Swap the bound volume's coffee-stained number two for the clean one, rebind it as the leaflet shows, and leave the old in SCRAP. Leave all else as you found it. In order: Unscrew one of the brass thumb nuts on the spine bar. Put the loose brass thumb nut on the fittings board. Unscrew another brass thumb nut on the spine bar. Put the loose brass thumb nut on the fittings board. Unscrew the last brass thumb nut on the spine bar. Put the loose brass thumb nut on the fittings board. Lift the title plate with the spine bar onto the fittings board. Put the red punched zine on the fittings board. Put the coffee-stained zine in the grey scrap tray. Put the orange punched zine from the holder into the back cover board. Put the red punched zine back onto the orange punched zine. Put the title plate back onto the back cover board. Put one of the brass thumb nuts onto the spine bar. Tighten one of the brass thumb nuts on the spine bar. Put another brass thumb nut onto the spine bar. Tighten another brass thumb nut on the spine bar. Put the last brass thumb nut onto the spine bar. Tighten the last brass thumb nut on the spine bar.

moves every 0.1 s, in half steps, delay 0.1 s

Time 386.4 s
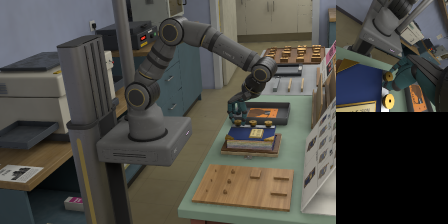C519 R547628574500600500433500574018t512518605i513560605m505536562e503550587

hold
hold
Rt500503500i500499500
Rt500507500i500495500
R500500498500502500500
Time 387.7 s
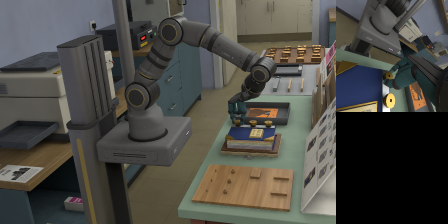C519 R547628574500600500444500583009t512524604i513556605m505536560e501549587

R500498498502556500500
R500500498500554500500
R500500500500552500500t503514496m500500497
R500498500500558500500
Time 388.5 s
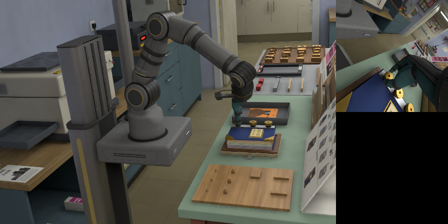C519 R547628574500600500514500599009t513524604i514555605m505537554e491544588

R498498498502654500500
R500500500502654498500
R498500500500650498500
R498500500500646500500
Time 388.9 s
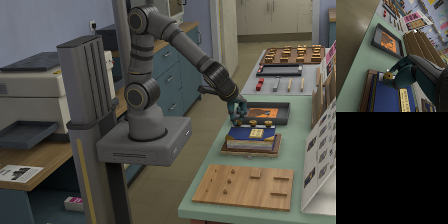C519 R547628574499600500582500558010t513524604i514555605m505538553e476539596

R500498500500634500500
R500498498500620498500e463506574
R502496500498608496500
R502498500498602498500
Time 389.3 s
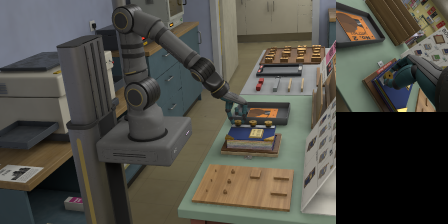C519 R547628574499600501599501487009t512525604i513556605m505538553e463539605

R502498500498600500500e537528628
R502500498498602500500
R502502498498598502500
R500504498498592502500
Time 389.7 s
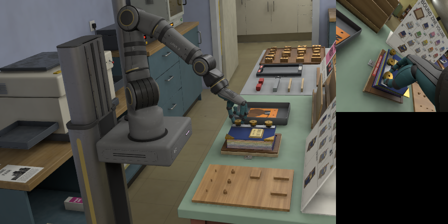C519 R547627574501600501578500437009t513525604i514556605m505538553e466542623

R500504498500584502500
R500502496500580500500
R500500498500578500500
R500500498500578500500
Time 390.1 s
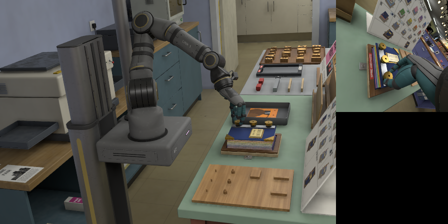C519 R547628574500600500540500408009t513525604i514556605m505538553e476552641

R500500498500578500500
R500500498500578500500
R500500498500578500500
R500500498502578500500
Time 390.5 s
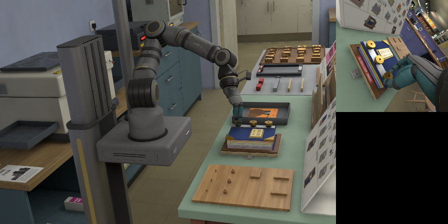C519 R547628574500600500499500400009t513525604i514556605m505538553e486562649

R500500498502576500500t503513496i501487496m500500499
R500500498502576500500
R500500498500576500500
R500500496500578502500
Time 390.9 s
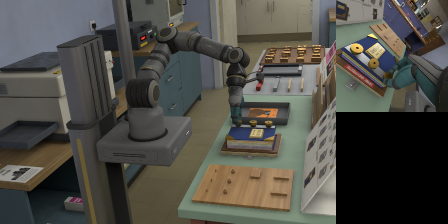C519 R547628574501600500458500409010t514525604i513556605m505538553e496569649

R500500496500578502500
R500500496502578500500
R500500498502576500500
R500500498502576500500
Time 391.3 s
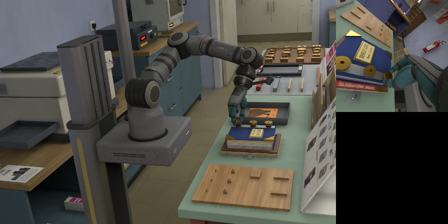C519 R547628574500600500425500434010t514524605i513555605m505537553e507574645

R500498498500566500500
R500498498500550500500
R498500498500536500500
R498500498502530500500e515494477
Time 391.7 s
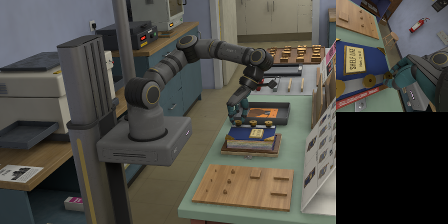C519 R547628574500600500406500466010t513524604i513555605m505537553e514577639

R498500498502528500500
R500498498502526500500
R500498498500520500500
hold
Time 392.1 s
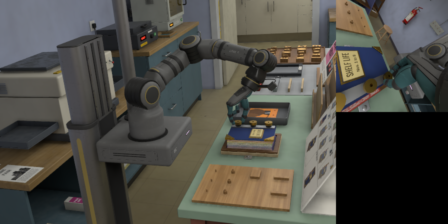C519 R547628574500600500402500481010t513524604i513555605m505537553e517577636

hold
hold
hold
R498500498500486500500t502509498i501492498
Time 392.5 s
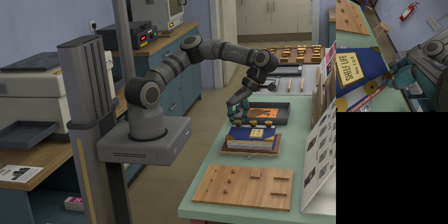C519 R547628574500600500401500486010t513524604i513555605m505537553e517577635

R498500498500468500500t500502500i500498500
R498500498500440500500t500499500i500501500
R498500498500418500500t500499500i500502500
R500498498500396500500t500498500i500502500
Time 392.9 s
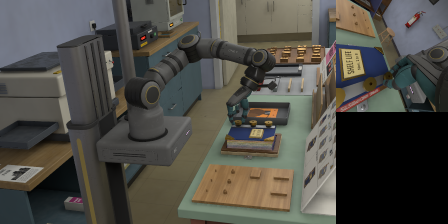C519 R547628574500600500405500468012t513522605i513556605m505537553e515576638

R500498498500380500500t500498500i500503500
R500498500500372500500t500497500i500502500
R500498500498368500500
R500500500498378500500m500500502
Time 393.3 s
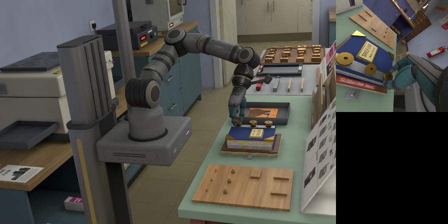C519 R547628574500600501442501418016t513520605i513559605m505537553e503571646

R500500498498396500500i500501500m500500505
R498502498498430500500m500498506
R500500498500462500500m500499506
R500500498500484500500m500500505
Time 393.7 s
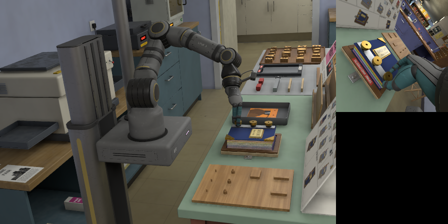C519 R547628574500600500492500400017t512519605i513560605m505536558e488562648

hold
R500500498m500500502
Rm500500501
Rt500504500i500498500m500500501
R500500498500502500500t500506500i500496500
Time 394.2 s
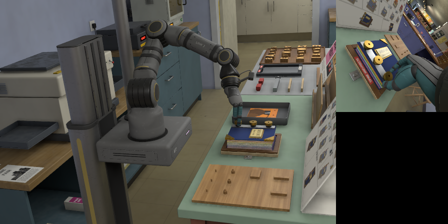C519 R547628574500600500496500400017t512519605i513560605m505536562e486561648

Rt500506500i500496500
R500500498500504500500t500506500i500495500
R500500498500508500500t500503499i500498500
R502500496500514500500t501508497i501493498m500500499
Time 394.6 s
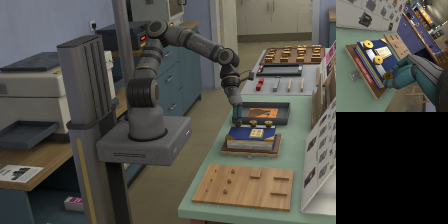C519 R547628574500600500495500400011t512523605i513557606m505536562e486561648

R502500496500522500500t501513496i501488497m500500497
R502500498500542500500t502515496i502487496
R500498498500562500500m500500497
R500498498500576500500t502513496i502490497m500500497
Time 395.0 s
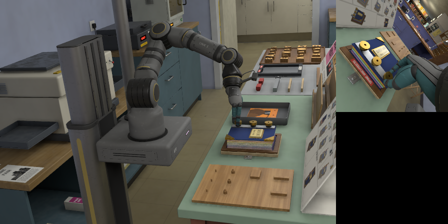C519 R547628574500600500480500402009t512524604i513555605m505537560e489563648

R500500498500580500500t502514496i501489497
R500500498502580500500t504512497i501490497m500500497
R500500498502578500500t505513497i501489497
R500500498502578500500t506512497i500490497m500500497
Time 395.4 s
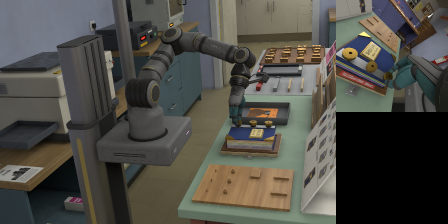C519 R547628574501600500442500419009t509525604i514555605m506537556e500569648

R500500498500574500500t507513497i501489497
R500500498500562502500t507514496m500500498
R500500498500496500500m500501498
Rt508514496
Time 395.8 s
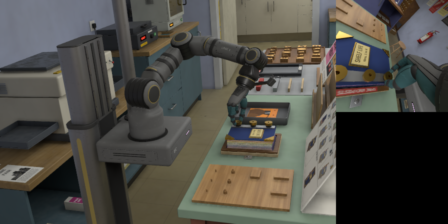C519 R547628574500600500416500446009t509525604i514555605m506537554e509574643

hold
hold
hold
Rt505512497i500490497
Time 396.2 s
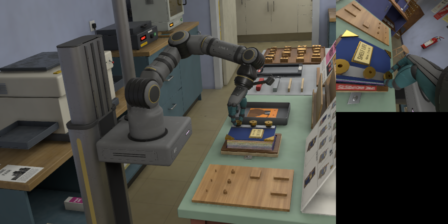C519 R547628574501600500424500435009t511525604i514555605m506538553e507573644

R500496496t502505499i500496499
R500478496t500499500i501500500
R502454492t500499500i501501500
R513424479500498502500t500499500i500502500
R524406463t501495500i500504500m500500502
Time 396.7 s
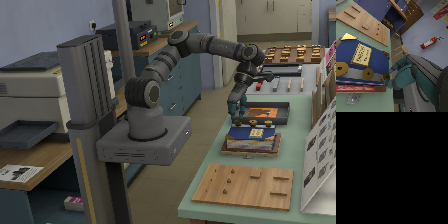C519 R548624574501600500424500435011t511523605i514556605m506538553e506572644

R532396449502496502500t501490500i499510500m500499505
R534400443t501485500i499514500m500498506
R528416449500496500500t501483500i499518500m500499506
R522436461t501482500i500519500m500500505
